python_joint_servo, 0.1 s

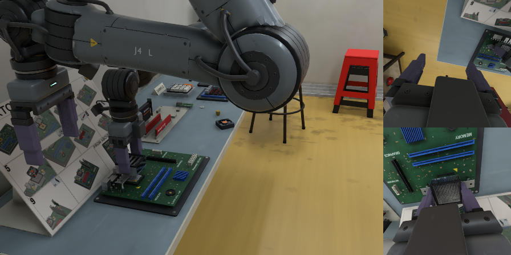R joints -4 16 -51 96 -34 -78 -91, 213 -27 72, 0 0 -100, 5 100 0, 57. L joints -38 6 -5 142 7 -103 0, 212 242 265, 0 0 -100, 0 -100 0, 94. Torso joints 715. Base. Camera -187 721 550, 27 -86 -42, -96 -27 -5
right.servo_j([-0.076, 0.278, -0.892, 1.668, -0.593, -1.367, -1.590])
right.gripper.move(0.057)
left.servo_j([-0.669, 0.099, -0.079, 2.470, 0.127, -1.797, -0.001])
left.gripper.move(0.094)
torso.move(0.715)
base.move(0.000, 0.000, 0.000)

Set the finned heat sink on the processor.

right.servo_j([-0.074, 0.279, -0.894, 1.666, -0.593, -1.365, -1.592])
right.gripper.move(0.048)
